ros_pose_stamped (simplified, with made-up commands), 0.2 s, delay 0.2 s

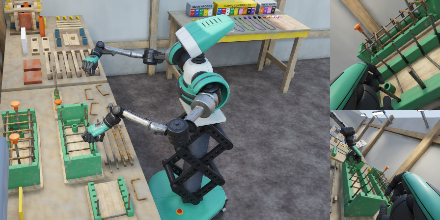R 578 -301 239, 25 51 -82, 37 73 57, 9, tips 18 30 106, 18 64 108, 6 43 74, -10 40 66, -21 39 60. L 610 166 119, 17 1 -99, -98 -10 -17, 15, tips 17 -25 106, 17 -68 108, 6 -43 74, -10 -41 66, -21 -38 59. Base. Camera 696 1618 1284, -25 -80 -55, -97 25 7
right_pose: {position: {x: 0.5776, y: -0.3014, z: 0.2393}, orientation: {x: 0.219, y: 0.928, z: 0.292, w: 0.068}}
right_gripper: {position: 0.0093}
right_thumb: {thumb_x: 0.0176, thumb_y: 0.0295, thumb_z: 0.1063}
right_index: {index_x: 0.0177, index_y: 0.0644, index_z: 0.1077}
right_middle: {middle_x: 0.0064, middle_y: 0.0433, middle_z: 0.0741}
right_ring: {ring_x: -0.0097, ring_y: 0.0402, ring_z: 0.0663}
right_little: {little_x: -0.0211, little_y: 0.0393, little_z: 0.0598}
left_pose: {position: {x: 0.6103, y: 0.1661, z: 0.1188}, orientation: {x: -0.739, y: 0.669, z: -0.061, w: 0.060}}
left_gripper: {position: 0.0155}
left_thumb: {thumb_x: 0.0169, thumb_y: -0.0253, thumb_z: 0.1062}
left_index: {index_x: 0.0173, index_y: -0.0683, index_z: 0.1079}
left_middle: {middle_x: 0.0060, middle_y: -0.0431, middle_z: 0.0739}
left_ring: {ring_x: -0.0098, ring_y: -0.0406, ring_z: 0.0659}
left_little: {little_x: -0.0210, little_y: -0.0381, little_z: 0.0587}
base: {forward: 0.0000, left: 0.0000, turn_left: 0.000}

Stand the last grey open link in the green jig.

right_gripper: {position: 0.0091}
right_thumb: {thumb_x: 0.0176, thumb_y: 0.0297, thumb_z: 0.1061}
right_index: {index_x: 0.0178, index_y: 0.0644, index_z: 0.1072}
right_middle: {middle_x: 0.0063, middle_y: 0.0432, middle_z: 0.0741}
right_ring: {ring_x: -0.0097, ring_y: 0.0402, ring_z: 0.0664}
right_little: {little_x: -0.0209, little_y: 0.0394, little_z: 0.0598}
left_pose: {position: {x: 0.6095, y: 0.1718, z: 0.1704}, orientation: {x: -0.739, y: 0.669, z: -0.062, w: 0.060}}
left_thumb: {thumb_x: 0.0169, thumb_y: -0.0255, thumb_z: 0.1059}
left_index: {index_x: 0.0167, index_y: -0.0678, index_z: 0.1077}
left_middle: {middle_x: 0.0060, middle_y: -0.0431, middle_z: 0.0738}
left_ring: {ring_x: -0.0098, ring_y: -0.0399, ring_z: 0.0661}
left_little: {little_x: -0.0210, little_y: -0.0390, little_z: 0.0595}
